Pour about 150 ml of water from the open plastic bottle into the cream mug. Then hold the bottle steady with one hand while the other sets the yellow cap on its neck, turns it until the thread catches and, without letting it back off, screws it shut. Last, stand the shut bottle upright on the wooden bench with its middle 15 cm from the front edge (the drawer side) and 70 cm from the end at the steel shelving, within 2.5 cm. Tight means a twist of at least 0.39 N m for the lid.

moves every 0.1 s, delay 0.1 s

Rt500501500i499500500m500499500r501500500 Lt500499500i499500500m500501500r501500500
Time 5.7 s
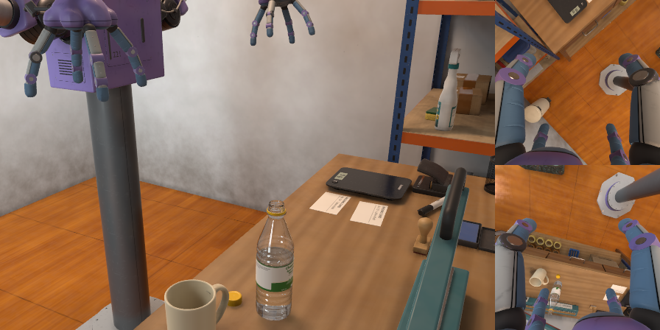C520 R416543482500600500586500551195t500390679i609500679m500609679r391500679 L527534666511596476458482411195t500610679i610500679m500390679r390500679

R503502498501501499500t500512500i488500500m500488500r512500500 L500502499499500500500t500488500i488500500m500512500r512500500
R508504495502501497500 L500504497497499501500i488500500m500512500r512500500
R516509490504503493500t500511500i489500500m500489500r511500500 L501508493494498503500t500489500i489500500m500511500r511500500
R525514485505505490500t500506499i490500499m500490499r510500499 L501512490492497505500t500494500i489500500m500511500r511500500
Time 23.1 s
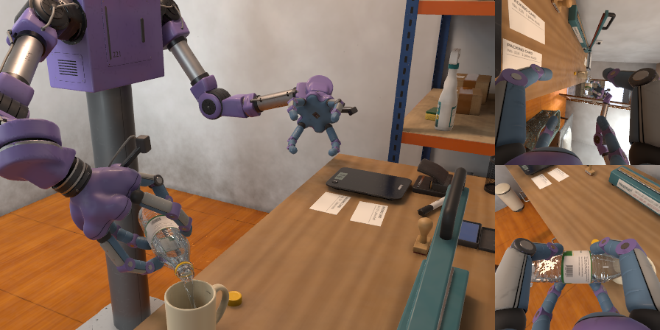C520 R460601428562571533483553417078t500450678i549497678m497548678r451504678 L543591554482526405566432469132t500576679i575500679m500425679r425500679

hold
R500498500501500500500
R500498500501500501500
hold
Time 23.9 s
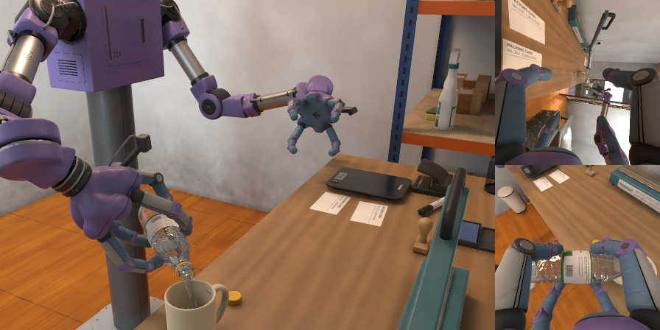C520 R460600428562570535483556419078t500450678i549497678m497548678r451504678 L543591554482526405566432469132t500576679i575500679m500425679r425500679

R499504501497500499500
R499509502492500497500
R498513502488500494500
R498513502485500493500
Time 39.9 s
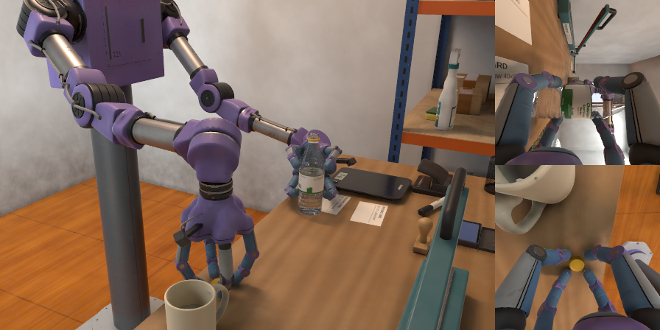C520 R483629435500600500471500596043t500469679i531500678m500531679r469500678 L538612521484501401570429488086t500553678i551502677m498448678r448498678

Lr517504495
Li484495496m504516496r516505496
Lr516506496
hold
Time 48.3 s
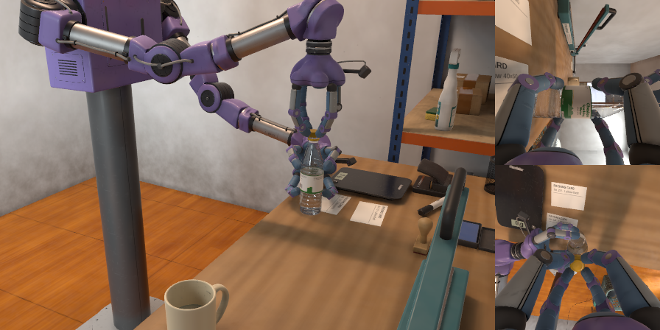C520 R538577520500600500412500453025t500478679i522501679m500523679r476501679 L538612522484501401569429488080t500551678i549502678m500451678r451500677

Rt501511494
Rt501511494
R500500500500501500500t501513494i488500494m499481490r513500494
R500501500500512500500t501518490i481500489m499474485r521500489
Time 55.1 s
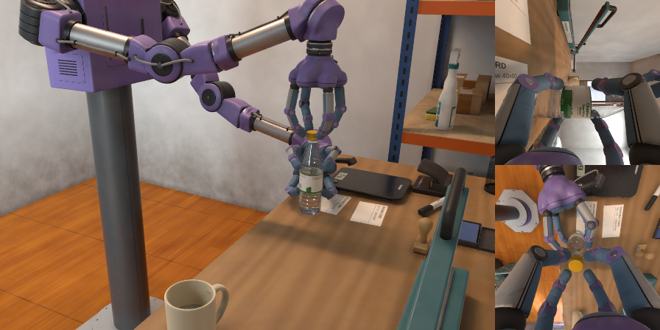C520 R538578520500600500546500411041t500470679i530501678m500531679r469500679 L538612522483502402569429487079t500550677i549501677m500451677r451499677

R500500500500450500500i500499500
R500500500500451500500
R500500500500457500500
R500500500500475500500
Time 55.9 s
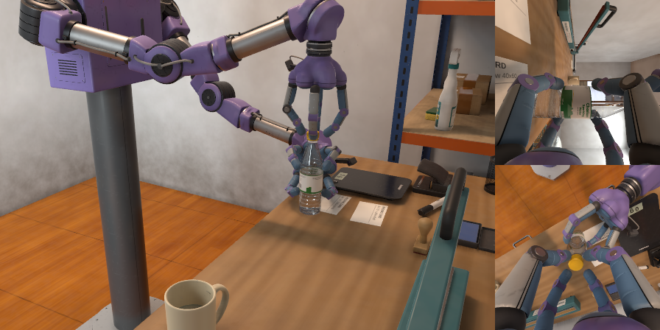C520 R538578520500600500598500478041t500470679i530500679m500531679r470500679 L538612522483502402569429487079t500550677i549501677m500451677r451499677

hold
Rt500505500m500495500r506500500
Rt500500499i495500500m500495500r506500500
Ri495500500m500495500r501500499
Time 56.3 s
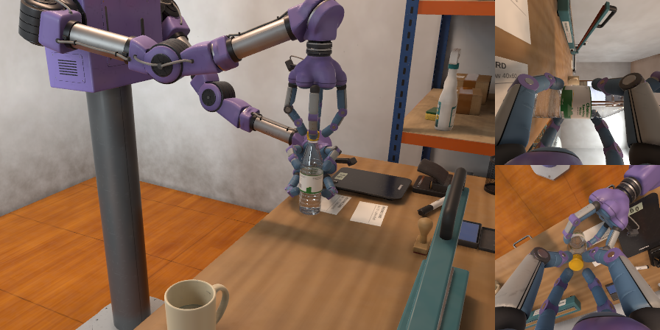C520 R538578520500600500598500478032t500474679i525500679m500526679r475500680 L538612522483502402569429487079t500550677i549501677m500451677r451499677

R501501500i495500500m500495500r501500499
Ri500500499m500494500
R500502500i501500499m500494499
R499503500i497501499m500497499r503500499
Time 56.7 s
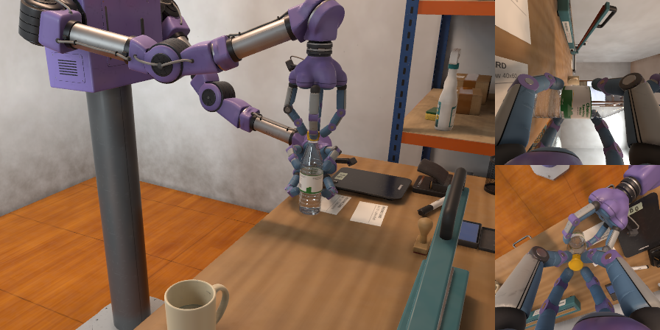C520 R538578520500600500598500478029t500472679i523499679m500521680r474500679 L538612522483501402569429487079t500550677i549501677m500451677r451499677

R500503500t500508496i485501494m500488493r514500493
R500503500t500515492i476500487m500479486r523500487
Rt500519490i472500483m500474483r528500483
Ri473500484m500476485r527500484
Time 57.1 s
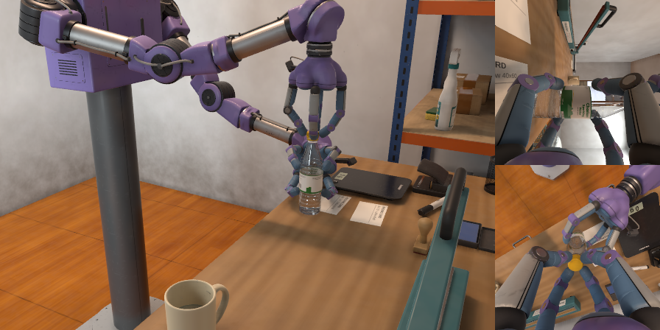C520 R538579520500600500598500478026t500473678i521500678m500519678r476500678 L538612522483502402569429487079t500550677i549501677m500451677r451499677

Rr527499485
hold
R500502500
hold
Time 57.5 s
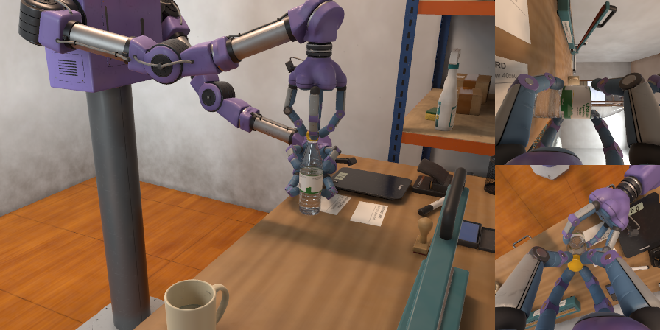C520 R538579520500600500598500478025t500474678i520500678m500518678r477501678 L538612522483502402569429487079t500550677i549501677m500451677r451499677

hold
hold
Ri474498485m499477486r526498485
hold
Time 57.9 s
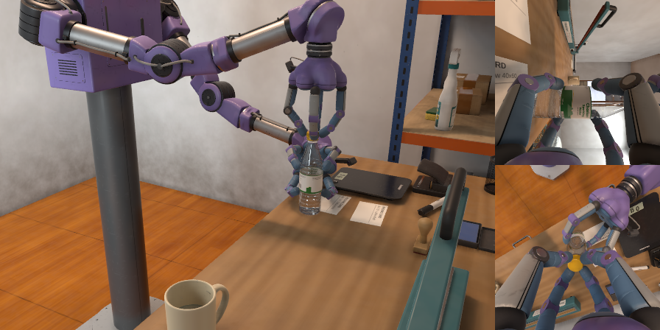C520 R538579520500600500598500478025t500474678i520500678m500518678r477501678 L538612522483502402569429487079t500550677i549501677m500451677r451499677

hold
hold
R500503500
R500503500500504500500
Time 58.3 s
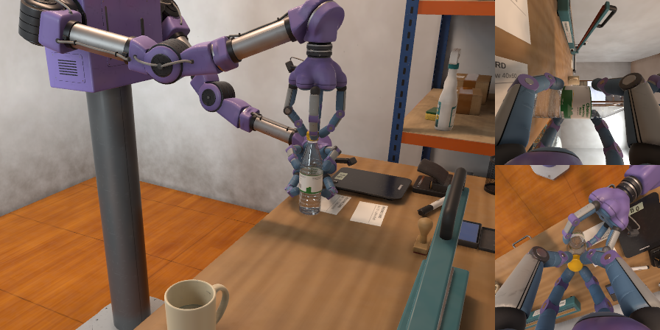C520 R538579520500600500598500478025t500474678i520499678m500518678r477500678 L538612522483502402569429487079t500550677i549501677m500451677r451499677

R500502500500517500500i473499483r526497484
R500502500500528500500
R500502500500533500500
R500502501500534500500i473501483m495478486r525493485
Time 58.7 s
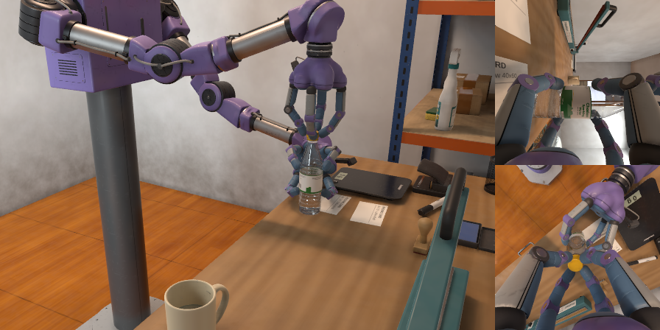C520 R538579520500600500591500458024t500473678i521498678m503518677r477503678 L538612522482502402569429486079t500550677i549501678m500451677r451499677

R500502501500535500500i473505483m493479487r525490485
R500502500500534500500i474508484m491480488r525486486
R500502500501534500500t500518490i476511485m489480488r525484485
R500501500501535500500t500518490i477513486m487482489r525480485
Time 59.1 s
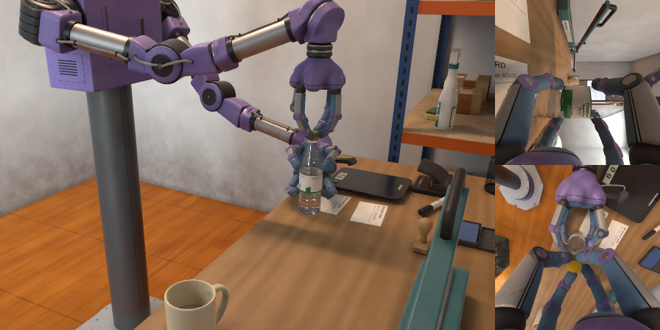C520 R538579520500600499561500421021t500474678i518492676m507516676r478508677 L538612522482501402569429486079t500550677i549501678m500451677r451499677

R500501500500535500500i479515487m485483490r525477485
R500502500500531500500t500519489i480515487m485485491
R500502501500523500500i482517489m484488493r525475485
R500502501500516500500t500518490i483511489m483491494
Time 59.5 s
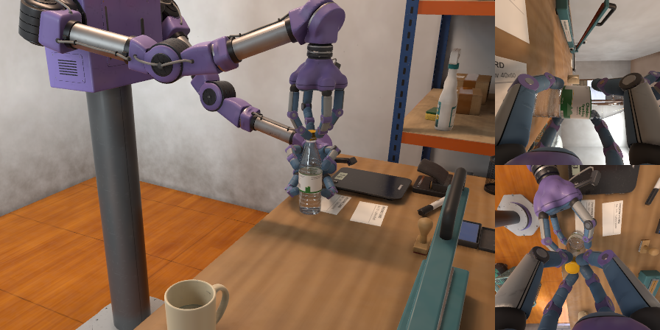C520 R538580520499600500518500402017t500474678i514497675m507511674r479511677 L538612522481501402568428486079t500549677i550501678m501451677r451498677

R500503501500513500500t500519490i484501491m483495497
R499503501500512499500i484498490m496484489r522476487
R499503501500512499500i484501490m499486491r521475488
R500503501500512500500
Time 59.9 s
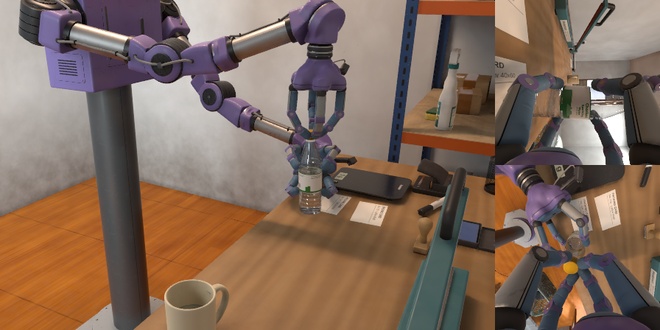C520 R538580520500600500496500400019t500472679i511500674m502511674r481511676 L538611522481500402568428487079t500549677i550501678m501450677r451498677

R500502501500512500500i483501489m497484489r519475489
R500502502500512500500
R500503502500512500500m497489493 Lt500489497i481487493m509516495r513514496
R501503502500517500500t500522488i483506489m497489493r517475490
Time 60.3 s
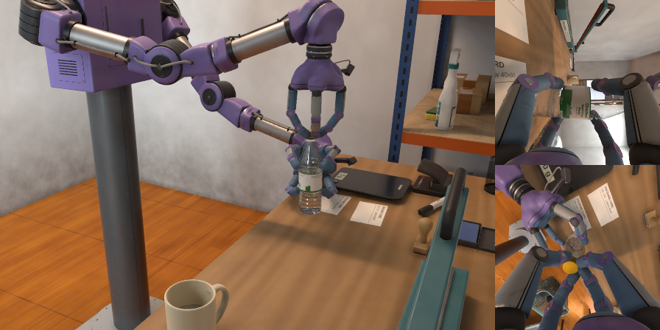C520 R538580520500600500482500402018t500471679i512497674m504510674r483511675 L538611522482500402568428487079t500549677i550501678m501450677r451498677

R500502501500526500500
R500502502500532500500t500523487i484504490m497486490r515475491
R500502502500530500500i487504491m496492494
R501501503500518500500i486504490m496488491r511475493
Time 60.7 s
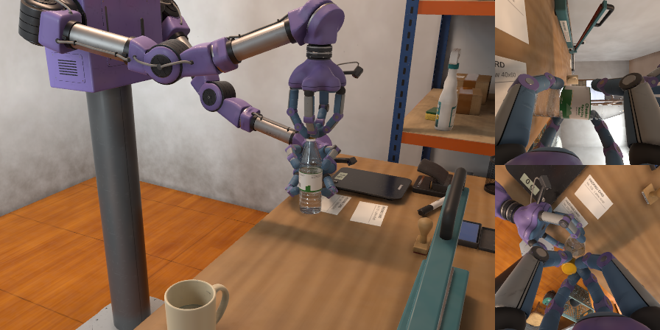C520 R538580520500600500451500413015t500472678i509496673m504507672r486512674 L538611522482500402568428488078t500549677i549501678m501450677r451498677

hold
R501501503
Rt501521487i488507492m498490493r509475494
Rt501519489i489504493m499491494r508481496
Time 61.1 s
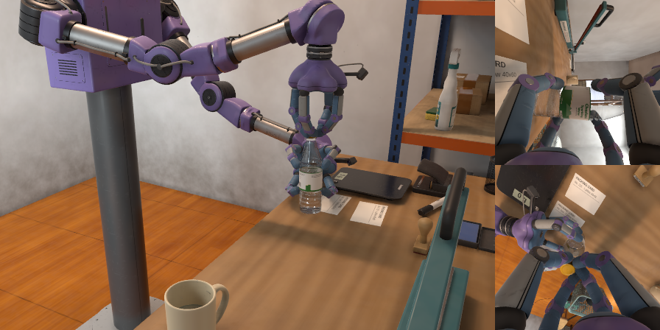C520 R538580520500600500438500422011t500474677i507493671m502505671r487512673 L538611523482499402568428488078t500548676i549501678m500450677r451498677

Rt500509496i495503497m499496498r504493499
R500499503t500499500i500501500m500501500r499500500
Rt500497500i503501500m500503500r497499500
Rt500495500i504501500m499504500r495498500
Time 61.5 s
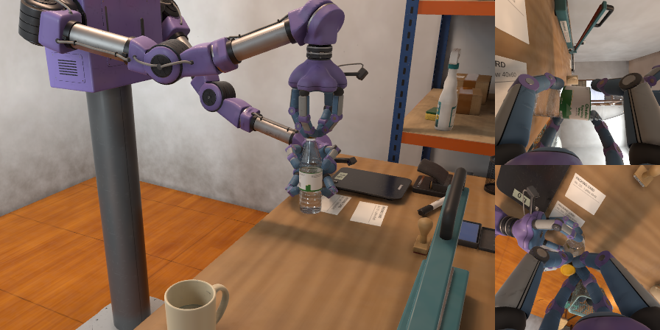C520 R538580520500600500438500422012t500474678i508492672m502506671r487514673 L538611522482500402568428488078t500548676i549501678m500450677r451498677

Rt500496500
R501499502i502501500m498502500
R501499502500485500500m498502500r496496502
R501499502501466500500t500501500r496495502
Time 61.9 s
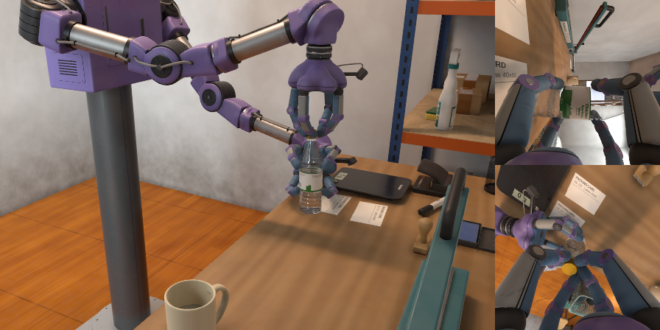C520 R538580520500600500438499422021t500469678i513493672m503510671r484515672 L538611522482500402569428488078t500548677i549501678m500451677r451498677

R501500502501454500500t500502500
R501500501500450500500t500503500i499499499m498499500r497495502
R500500501500449500500m498499499 Lt500490497i483487493m509516495
R500500501500449500500t500504499i498498498m499498499
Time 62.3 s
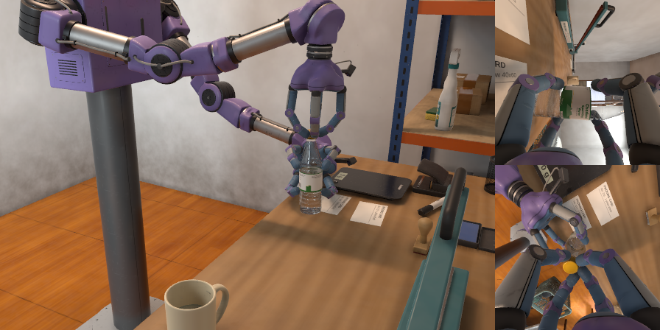C520 R538580520500600500499500400024t500469678i515495673m501513672r479511674 L538611522483501402568428487078t500548677i549501678m500450677r450498677

R500500501500449500500m500497498r502498499
R500500501500449500500t500505498i496496497m501496498r503500498
R499500500500451500500t500505498i495496497m502496498r504500498
R499500499500467500500t500506497i495496497m502495497r505501497
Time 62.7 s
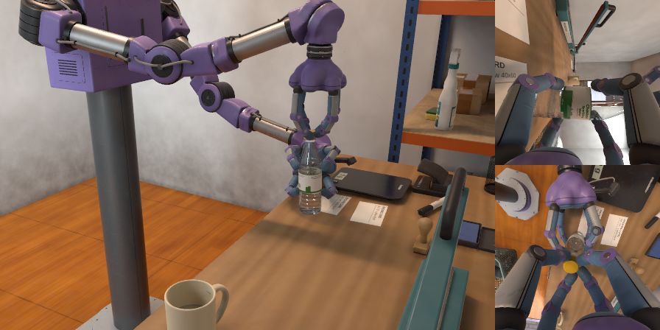C520 R539580521500600500559500419025t500469679i516495673m499513672r478510675 L538612521483501402568428487078t500548677i548501677m500450677r450498678

R499500499500486501500i494495497m503495497r505501498
R499500498500496501500t500506497m502494497r506500497
Ri495495497r506499498 Lt500492498r516514494
Ri495495497
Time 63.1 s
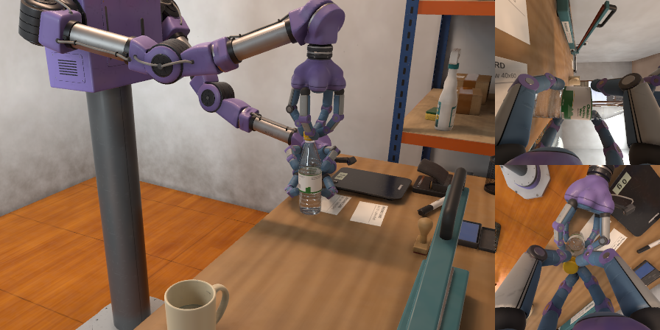C520 R539580521500600500579500439022t500470678i514494673m501512672r479512674 L538612521483502402568428487077t500548676i548502677m499451677r449498678

Rt500506498i501505502m499503503r502488501
R499500499t500513494i492506496m499494497r511488495
R499501499t500520489i482506489m499484489r521489487
R499502499t500519490i482502489m499483488
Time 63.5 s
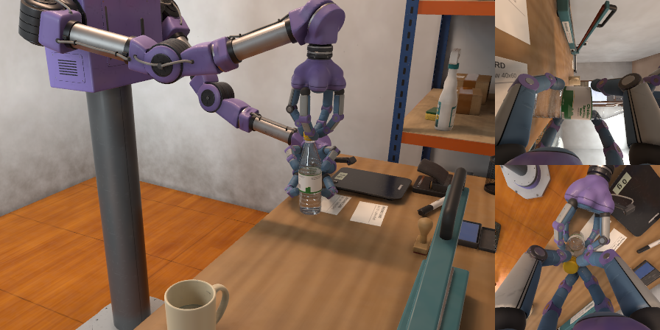C520 R539580521500600500580500439023t500471678i514497673m501513673r479511675 L538612521483502402568428486077t500548677i548502677m499451677r449498678

R499502498t500519490i484500490m499483489r522490487
R499502498i485498491m499484490
R499503498i486498491
Li485486495r517514494
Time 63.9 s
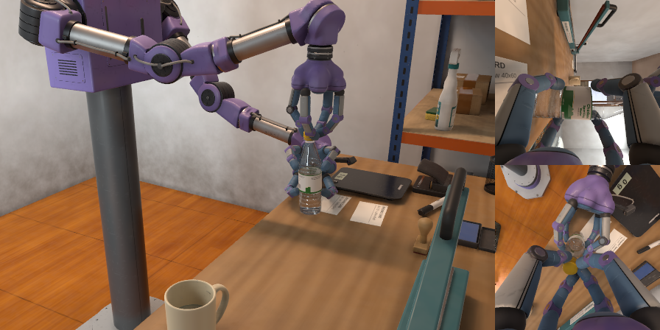C520 R539580521500600500580501439019t500472677i511498672m501510672r481511674 L538612521483502402568428486077t500548677i548502677m499451677r449498678

Ri486498491r520490489
hold
R498502498
Ri485497490m498485490r520491488
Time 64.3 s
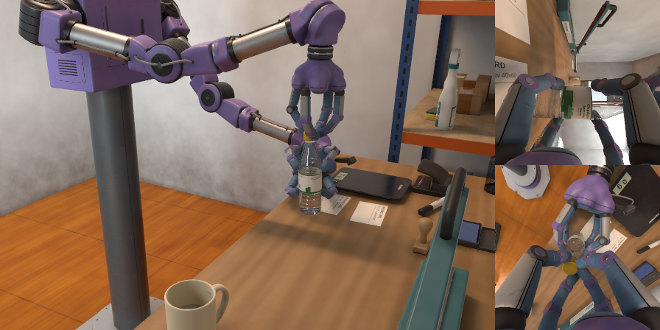C520 R539580521500600500580501439019t500472677i511497672m501510672r481511674 L538612521483502402568428486077t500548677i548502677m499451677r449498678

hold
R499503498i486496490 Lr518514493
hold
hold
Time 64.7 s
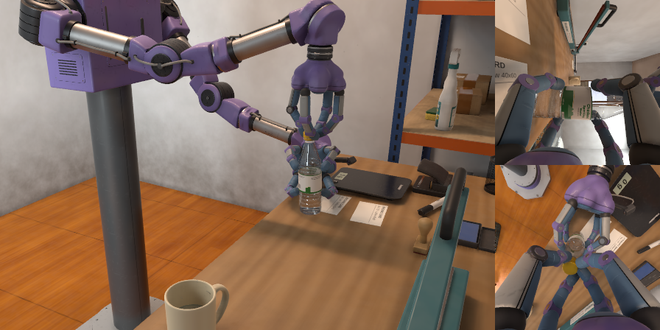C520 R539580521500600500579501439019t500472677i511497672m501510672r482511674 L538612521483502402568428486077t500548677i548502677m499451677r449498678

R498503498499505500500
R498502498499518500500i486495491r520492489
R499502498500528500500
R499503498500532500500t500519490r517491490
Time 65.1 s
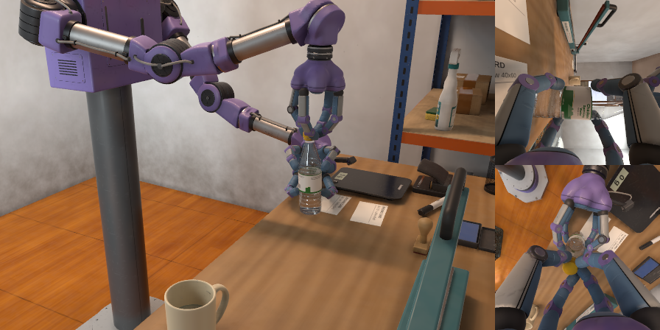C520 R539580521499600500568501427018t500472677i512495672m503510671r484513673 L538612521483502402568428486077t500548677i548502677m499451677r450498678

R499502499499533500500i484498490m495486491r515489492
R499502499499533500500t500518491i486501492m495488492
R499502499499533500500i487503492r512487493
R498502499500534500500t500516492i488505493r512486494
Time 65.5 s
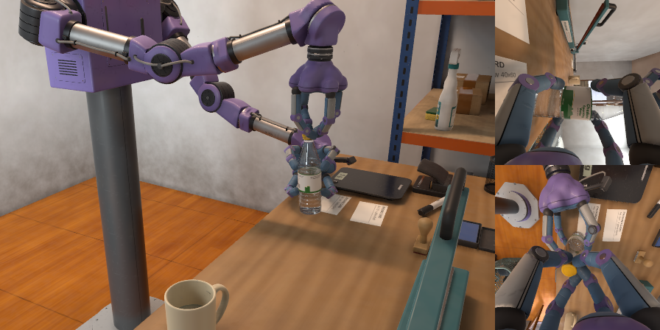C520 R539581521500600500532500405011t500475676i508490670m504506669r488515671 L537612522482502402567427486077t500547677i548502677m500451677r449497678

R499502500500534500500t500516492i489506493m496490494r511484495
R499502499499534500500i488510493
R499502500499533500500i488510492r512485493
R499503501500533500500i487509492m495490494r512485493
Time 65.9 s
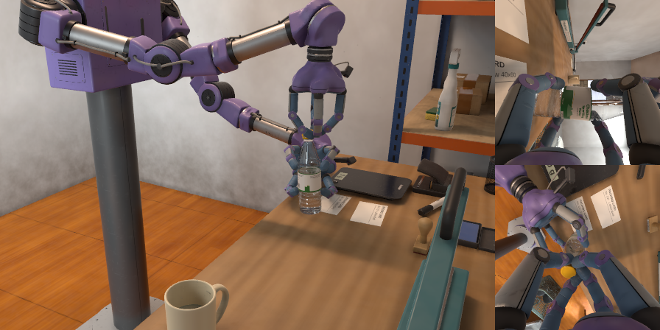C520 R538581520500600500478500403007t500477676i507491670m505505669r491515670 L537612522482501402567427487077t500547677i548502677m500451677r450497677

R500503501500534500500t500516492r512485493 Li484486494
R500503502500530500500t500515492i487509492m495489494
R500503502500518500500t500515492m495489493r512485493
Ri486509491m495488493r513485493
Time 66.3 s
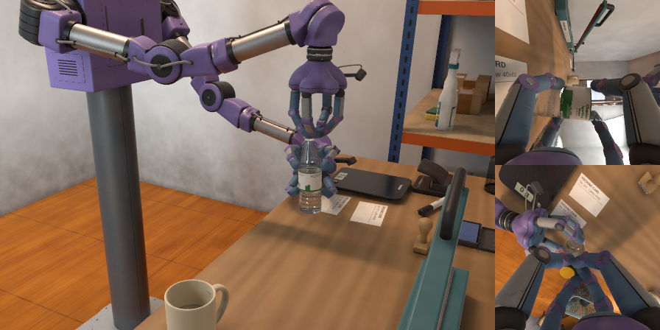C520 R538581520500600500439500421006t500479676i507491671m505505670r492515670 L538611523482500402568428488077t500547677i548502678m500451677r450497677

Rt500515491
hold
Rt500516491i486504491m496488492r513490492
R500503503t500512493i491504494m496493495r510490494
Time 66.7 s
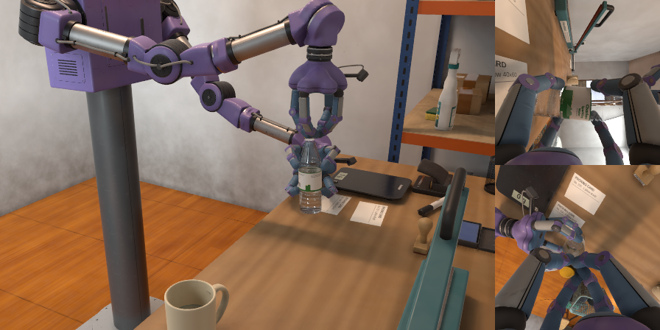C520 R538581520500600500437500423006t500479676i507491671m505505670r492515670 L538611522482500402568428488077t500547677i548502678m500451677r450497677

R500502503t500503498i505504502m496507503r497491501
Rt500493502i520504507m496522508r483491507
Rt500491503i523504508m496525509r478491509
Ri519504506r474489510
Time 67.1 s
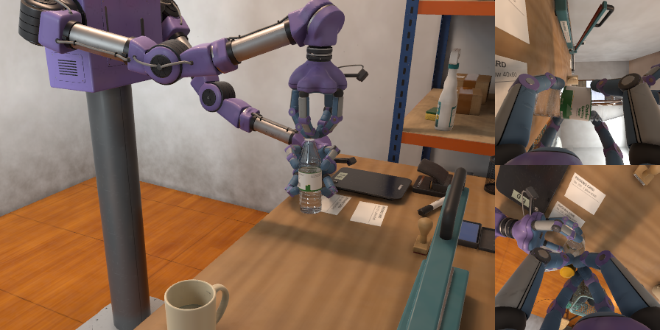C520 R538581520500600500437500423013t500477677i511493673m506510672r490515670 L538611522482500402568428488076t500547676i548502678m500451677r450497677

R501501503500499500500t500494502i510505503m497510503r477489508
R501500503500485500500t500498500r482488505
R500499501500466500500t500500499r492486502
R500499499500454500500t500501499r504495499
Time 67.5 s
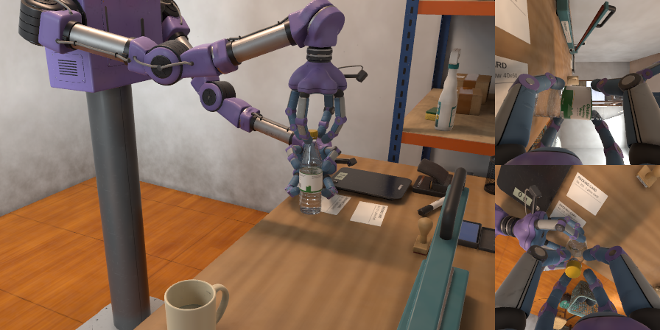C520 R538581520499600500449500414042t500468679i530499679m501530679r462502681 L538612522482501402569429487077t500548677i548502677m500451677r450499677

R500500499500451499500t500501500r508500498
R500500500500450499500r508504498
R500500500500450500500r505502499
R500500500500451500500
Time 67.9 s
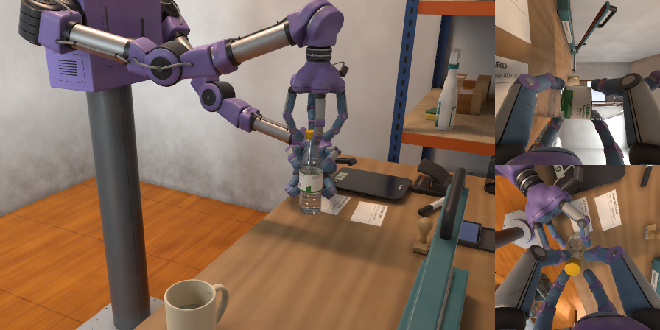C520 R538581520500600500518500402041t500469679i530500679m500530679r468500679 L538612522483501402569429487077t500548677i548502677m500451677r450499677

R500500500500451500500
R500500500500453500500
R500500500500469500500
R500500500500487500500
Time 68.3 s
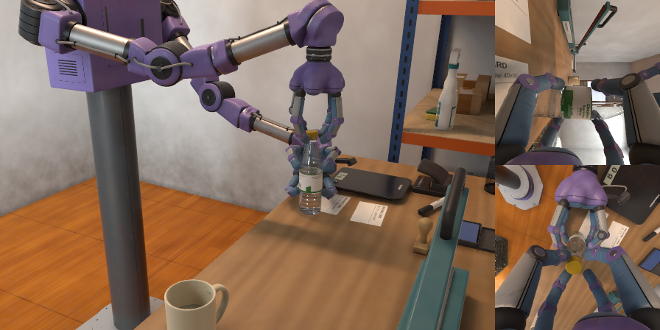C520 R538581520500600500572500431041t500469679i530500679m500530679r470500679 L538612521483502402569429487077t500548677i548502677m499451677r450499677

Rt500501499
hold
Rt500502499
Rt500501500i494500500m500495500r505500500
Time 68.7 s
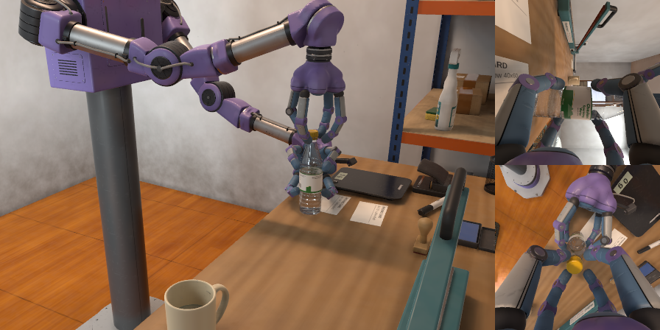C520 R538581520500600500580500440041t500469679i530500679m500530679r470500679 L538612522483502402569429487077t500548677i548502677m499451677r450499677

Rt500500501
Rt500499500r505500500
Rt500500499i494500500m500495500r505500500
Ri494500500m500495500r505500500
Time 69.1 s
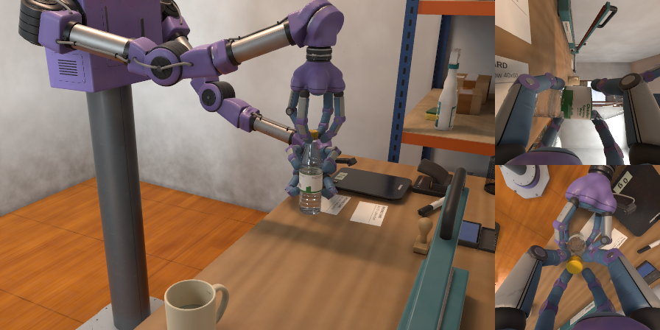C520 R538581520500600500580500439037t500468679i525500679m500525679r474500679 L538612522483502402569429487077t500548677i548502677m499451677r450499677

Rt500501500i494500500m500495500r505500500
Rt500500501i498500499m500495500r503500500
R500501499m500495500r501500499
R500503499m500495500
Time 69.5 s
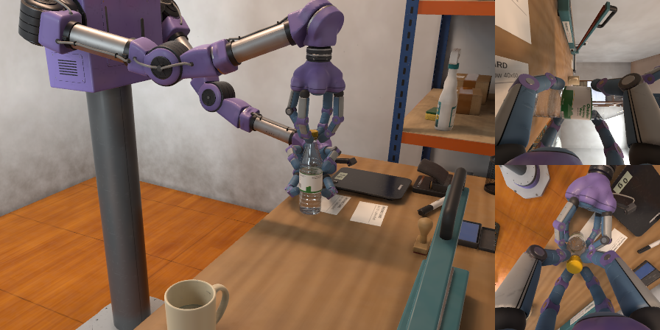C520 R538581520500600500579500439032t500468679i522500680m500521679r477500680 L538612522483502402569429487077t500548677i548502677m499451677r450499677

R500503500t500500499m500494500
R499503500m500494499
R500502500m500494500
R500502500m500494500
